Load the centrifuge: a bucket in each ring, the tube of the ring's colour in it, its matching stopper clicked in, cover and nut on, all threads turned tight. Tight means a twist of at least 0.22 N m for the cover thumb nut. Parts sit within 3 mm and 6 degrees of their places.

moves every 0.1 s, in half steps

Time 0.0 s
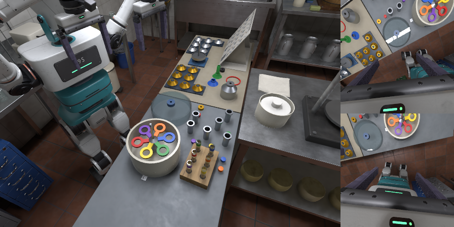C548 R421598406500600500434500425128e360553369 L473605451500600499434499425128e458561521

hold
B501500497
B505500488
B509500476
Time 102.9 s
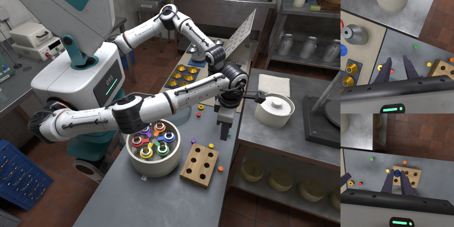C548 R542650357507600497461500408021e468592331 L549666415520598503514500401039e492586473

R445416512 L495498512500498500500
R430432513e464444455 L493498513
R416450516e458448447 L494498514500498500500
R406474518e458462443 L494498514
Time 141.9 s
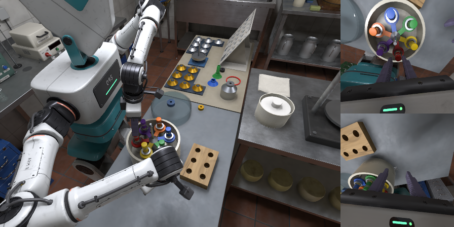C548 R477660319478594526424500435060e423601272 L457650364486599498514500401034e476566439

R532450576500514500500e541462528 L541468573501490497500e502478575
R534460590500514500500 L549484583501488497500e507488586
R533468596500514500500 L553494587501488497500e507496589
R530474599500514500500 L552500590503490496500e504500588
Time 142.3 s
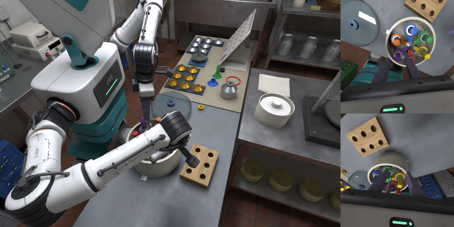C548 R484651337480594528418500443060e434594280 L467646382489599497522499403049e477562458

R526478601502514499500 L550504589504490498500e503506586
R525484602502514499500 L551506588504490498500e499510583
R523490603502516499500 L553508587503490496500e495514583
R519492605502516499500 L553510587503490496500e492518582
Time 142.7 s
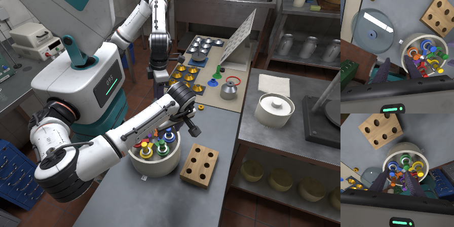C548 R490647360484594530412500453060e445588291 L479647402491600497530500405049e477565478

R515494605502514499500 L551512588503490496500e490522579
R513498605500514500500 L550514587503490496500e487526576
R511502606500514500500 L550514587503490496500e484528571
R508504606502514499500 L550516587503490496500e482530567
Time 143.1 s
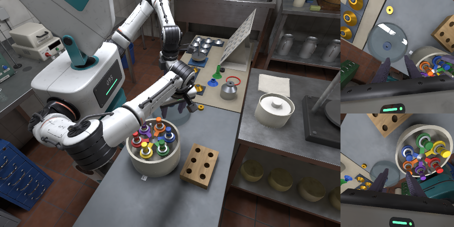C548 R493646384486594531407499463060e454584305 L490650422493600497537500407049e474571495

R505508603502514499500 L550518587503490496500e481532564
R501514605502514499500 L550518587503490496500e485546564
R499520604501514497500 L550520587503490496500e488556560
R497526600501516497500 L552522586503490496500e489560555
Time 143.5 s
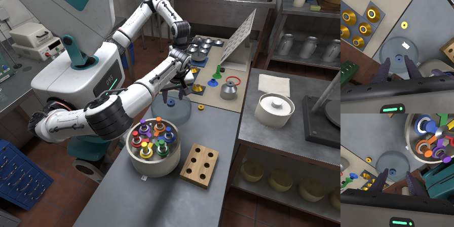C548 R493649408491594532404500473060e461581321 L502654441496600497544500410049e470581510

R491534598502516499500 L552522586503490496500e488558547
R490544592502514499500 L550524587503490496500e483546538
R490558579502512499500 L549526583504490498500e483542533
R489566564502512499500 L545526576503490496500e487542527
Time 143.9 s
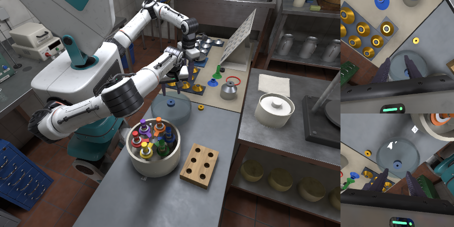C548 R491659428494594533401500484060e465583338 L513659460497600498551500414049e467593520

R491564540 L536526562503490496500
R494554519500504500500 L527522545503492496500
R498534505 L518514527
R501518502502500499500 L508510512502498499500
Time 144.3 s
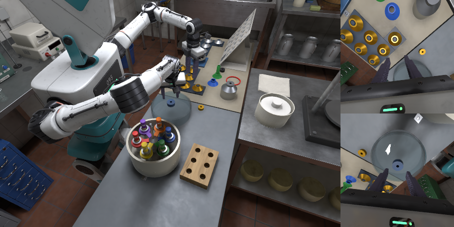C548 R490671434496594533401500488060e467587344 L519664471499600499556500417049e465598523

R500508500
hold
L500500500
hold
R500502500
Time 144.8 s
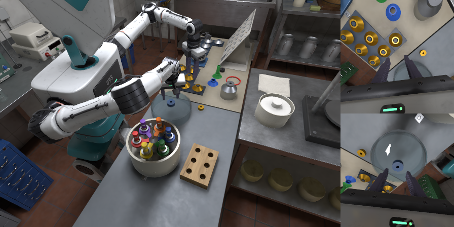C548 R490672434496594534401500488060e467587343 L520665472499600500557500418049e465598523

R500516500
R499530503
R499536503
R501536502
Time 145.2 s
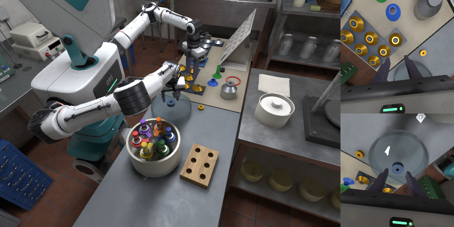C548 R490677434496594534401500488060e468590344 L519665472499600500557500418049e465598523

R500528500
R500516500
hold
hold
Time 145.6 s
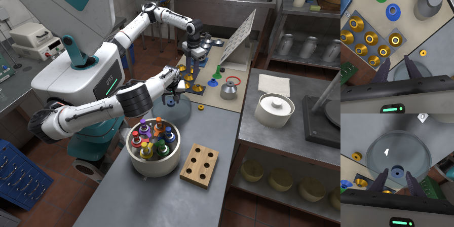C548 R490682434496594534401500488060e469592345 L519665472499600500557500418049e465598523

R500500500
hold
R500500500500500500470
hold
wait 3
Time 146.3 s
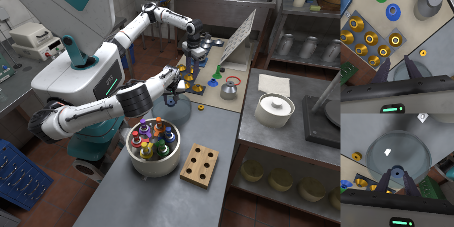C548 R490682434496594534401500488041e469592345 L519665472499600500557500418049e465598523

hold
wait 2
R500482500
R499460498e492476497
R499432498e487464491 L500498500
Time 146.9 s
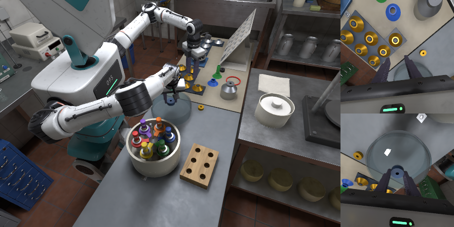C548 R490679434496594534401500488041e468590344 L520665472499600500557500418049e465598523

R499412494500498500500e484462486
R498400487500494500500e482460482
R495396482500492500500
R492398475500490500500
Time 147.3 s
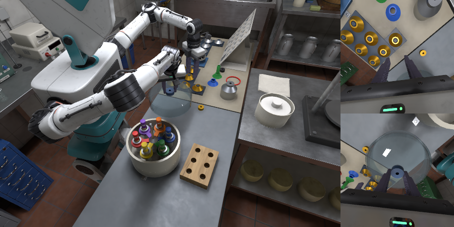C548 R489657431495594533401500484041e464581340 L520665472499600500557500418049e465598523

R489400465500488500500 L501502497
R487406453501486502500 L505506484500506500500
R486414442501484502500e477474454 L512512467500510500500
R483424430500480500500 L519522445500514500500
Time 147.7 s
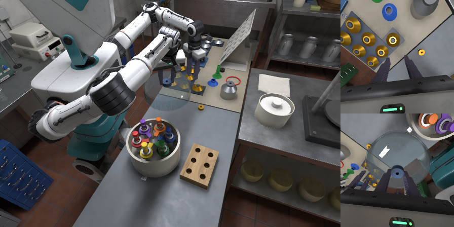C548 R486636421491594533404500473041e460575331 L521666468499600500553500415049e467597521

R478434421500478500500 L525534429500518500500
R476446413500478500500 L530546422500520500500
R477456406500476500500 L531554419499520498500
R476466403500474500500e473504433 L527556424499518498500e552504438
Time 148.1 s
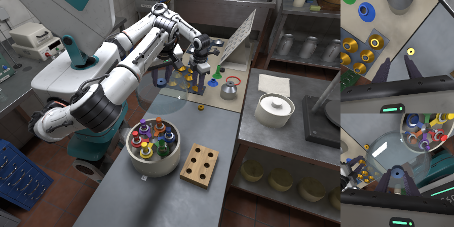C548 R481623402486594531410501456041e454574317 L527676451499600500540501409049e480596508

R472474400499472503500e471508434 L525558434499516498500e545508439
R471482398498472501500e472514436 L521552449499514498500
R473492397498472501500e470520437 L513542464499510498500
R473502397498470501500e471526438 L508528480499506498500
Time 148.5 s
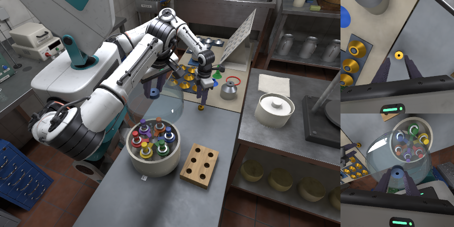C548 R475619380480594527421501438041e448577302 L531687439499600501531501405049e489598497

R473514406499470503500e474530444 L503516492
R483546439499480503500 L501506497
R495576476498492501500 L500502500
R500576496
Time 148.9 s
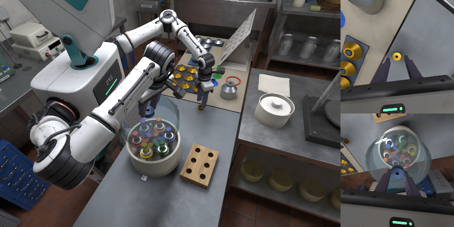C548 R471628366475594523432500427041e444584292 L532690438500600500529501404049e489599495

R500558500500500500500
R500536500
R500518500
hold
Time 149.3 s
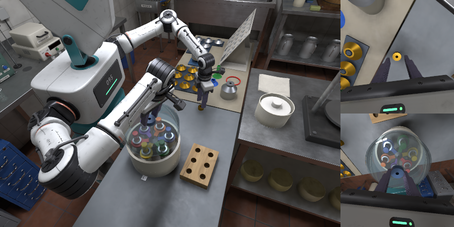C548 R471638366475594523432500427041e445589290 L532690438500600500529500404049e489599496

R500500500
hold
hold
R500500500
R500506500
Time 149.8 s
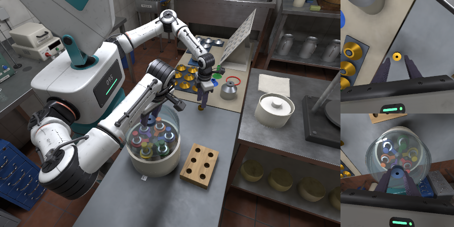C548 R471638366475594523432500427041e445589290 L532690438500600500529500404049e489599496

R500510500
R500510500
R500508500
R500508500
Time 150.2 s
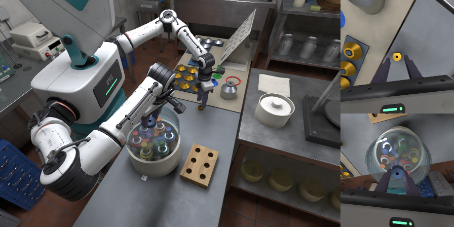C548 R471641366475594523432500427041e445590290 L532690438500600500529500404049e489599496

R500510500
R500510500
R500510500
R500510500
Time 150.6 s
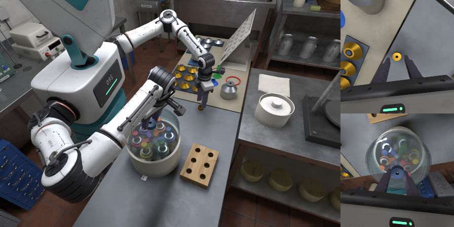C548 R471644366475594523432500427041e445591289 L532690438500600500529500404049e489599496

R498508501
R500508500e497498499
R500510500e497498499
R500508500
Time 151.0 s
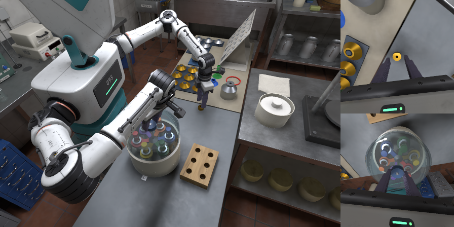C548 R471646366475594523432500427041e445592289 L532690438500600500529500404049e489599496

R500508500
R500510500
R500510500
R500508500
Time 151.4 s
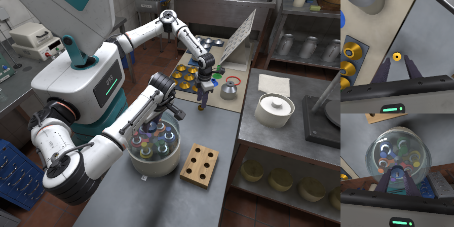C548 R471648366475594523432500427041e445593289 L532690438500600500529500404049e489599496

R500508500
R500506500
hold
hold
R500498500
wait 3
R500500500500500500513
hold
hold
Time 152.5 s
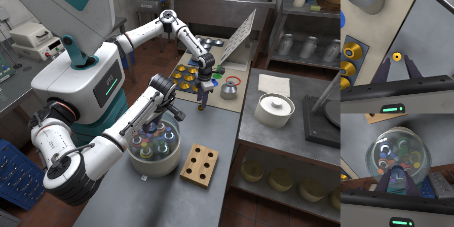C548 R471649366475594523432500427041e445593289 L532690438500600500529500404049e489599496

hold
hold
hold
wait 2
R500486500
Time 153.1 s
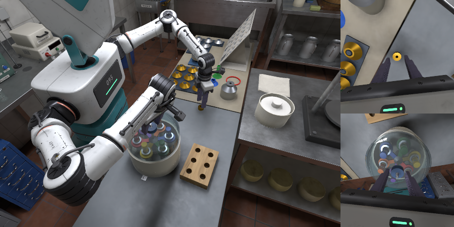C548 R471649366475594523432500427054e445593289 L532690438500600500529500404049e489599496

R499470498
R500452487497502499500
R500446469496504496500
R500466442494506492500
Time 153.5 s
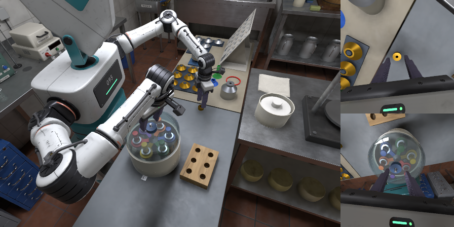C548 R471640362477595522431500428054e443590288 L532690438500600500529500404049e489599496

R500494415491510491500
R499512404488510490500e443510457
R501520405488510490500e442512460
R501524408489508492500
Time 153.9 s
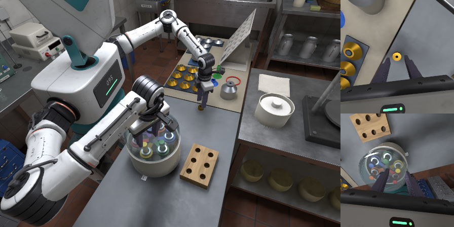C548 R471641343486598517425501433054e430592278 L532690438500600500529500404049e489599496

R501530408489508492500
R501536410489508492500
R501538412487508493500
R501542414487510493500
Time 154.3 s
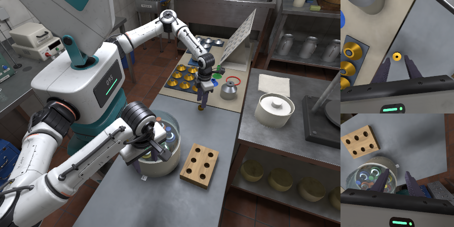C548 R471648322493599510421500438054e418599271 L532690438500600500529500404049e489599496

R501548417489510492500
R500552424490508494500
R501554435490506494500
R501552453491506496500
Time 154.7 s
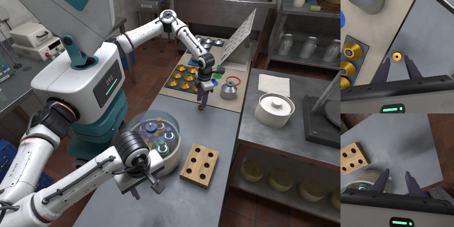C548 R472660305498600503418500443054e408606267 L532690438500600500529500404049e489599496

R501542470494504496500e479512495
R502528486496502497500e487504497
R502516495e496498500
hold
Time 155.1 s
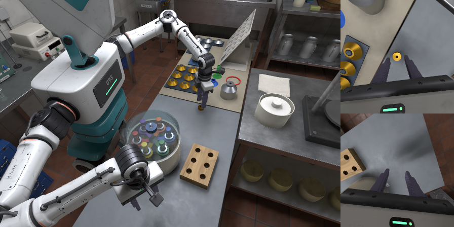C548 R472667301500600500416500445054e405608267 L532690438500600500529500404049e489599496

hold
hold
L501514502
L501530502
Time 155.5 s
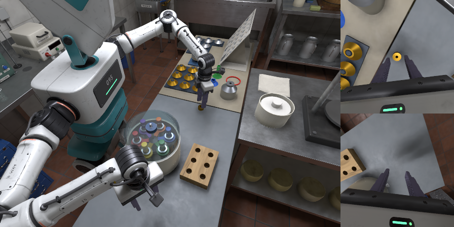C548 R472667301500600500416500445054e405607267 L532691438500600500529500404049e490600496

L501538502
L501536502
L500524500
L500514500
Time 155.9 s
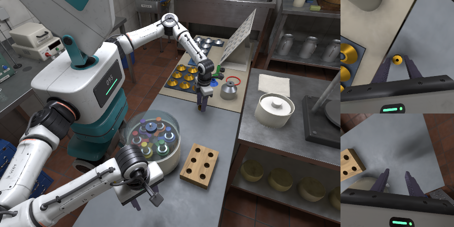C548 R472667301500600500416500445054e405607267 L532698439499600500530501404049e491603495

L500506500
hold
hold
L500500500500500500471
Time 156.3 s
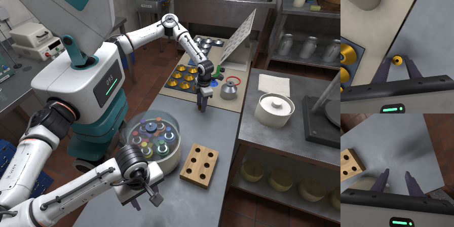C548 R472667301500600500416500445054e405607267 L532699439500600500529500404049e491604495

hold
hold
hold
hold
hold
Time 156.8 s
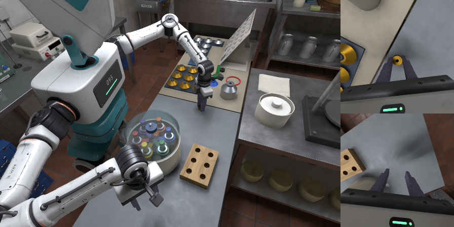C548 R472667301500600500416500445054e405607267 L532699439500600500529500404033e491604495

L498484496
L494464492500498500500
L483446479500492500500e493468499
L471434465500488500500e494460492
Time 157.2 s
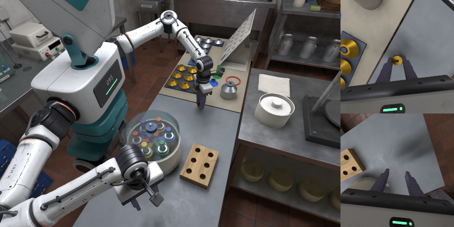C548 R472667301500600500416500445054e405607267 L530692436500600500532500405033e490600495

L462428452500486500500e496460484
L458428447501484502500e498462479
L455430446501484502500e498462474
L453434443498486501500e497462472
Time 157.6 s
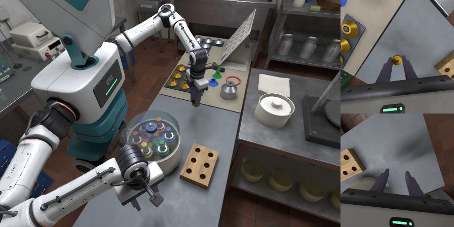C548 R472667301500600500416500445054e405607267 L520674423500600500544500410033e489591491

L452436441498486501500e497462468
L452436441500484500500e496460462
L451438439500484500500e494460458
L451440438499486503500e493460454
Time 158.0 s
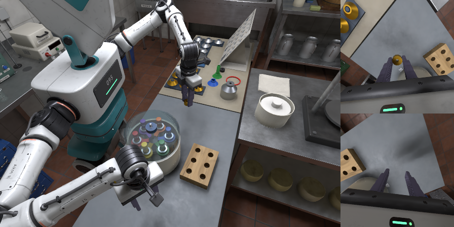C548 R472667301500600500416500445054e405607267 L509660410500600500555500416033e488582482

L450442436499486503500
L450446436500484500500
L447448435500484500500
L446450433500484500500
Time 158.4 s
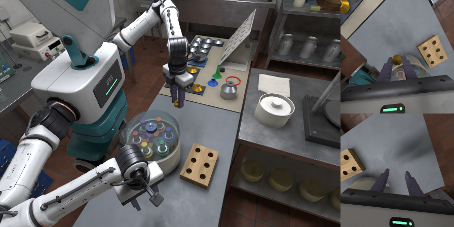C548 R472667301500600500416500445054e405607267 L497648396499600501564501423033e486574471

L446452433500484500500
L445456431498482501500e476466438
L444460430497482499500e472466436
L443466428499482498500e473472433
